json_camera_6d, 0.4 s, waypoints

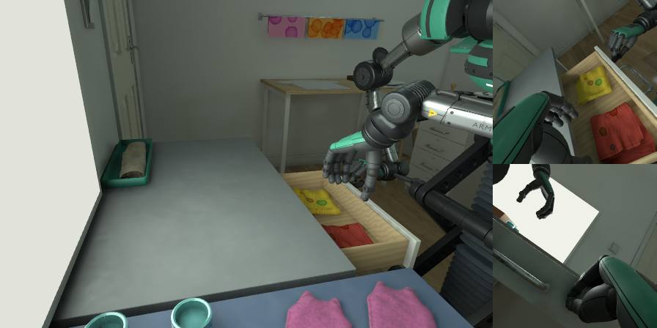R 314 71 929, -78 61 -12, -47 -70 -54, 0, tips 15 42 124, 17 53 126, 6 44 68, -10 41 60, -21 40 55. L 221 44 620, -2 92 40, 30 38 -88, 60, tips 15 -10 124, 21 -84 125, 4 -84 125, -12 -85 122, -28 -87 109. Base. Camera 1089, 2 -92 -39
{"right": {"position": [0.314, 0.071, 0.929], "rotation": [0.415, 0.369, -0.831, -0.466, -0.699, -0.543], "gripper": 0.000, "thumb": [0.015, 0.042, 0.124], "index": [0.017, 0.053, 0.126], "middle": [0.006, 0.044, 0.068], "ring": [-0.010, 0.041, 0.060], "little": [-0.021, 0.040, 0.055]}, "left": {"position": [0.221, 0.044, 0.620], "rotation": [0.955, -0.101, 0.279, 0.296, 0.383, -0.875], "gripper": 0.060, "thumb": [0.015, -0.010, 0.124], "index": [0.021, -0.084, 0.125], "middle": [0.004, -0.084, 0.125], "ring": [-0.012, -0.085, 0.122], "little": [-0.028, -0.087, 0.109]}, "base": [0.000, 0.000, 0.000]}

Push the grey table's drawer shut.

{"right": {"position": [0.305, 0.070, 0.927], "rotation": [0.416, 0.369, -0.831, -0.465, -0.699, -0.543], "gripper": 0.001, "thumb": [0.015, 0.045, 0.122], "index": [0.017, 0.050, 0.124], "middle": [0.006, 0.044, 0.068], "ring": [-0.010, 0.041, 0.061], "little": [-0.021, 0.040, 0.055]}, "left": {"position": [0.221, 0.044, 0.620], "rotation": [0.955, -0.101, 0.279, 0.296, 0.383, -0.875], "gripper": 0.060, "thumb": [0.015, -0.009, 0.124], "index": [0.021, -0.084, 0.125], "middle": [0.004, -0.084, 0.125], "ring": [-0.012, -0.085, 0.122], "little": [-0.028, -0.087, 0.109]}, "base": [0.000, 0.000, 0.000]}
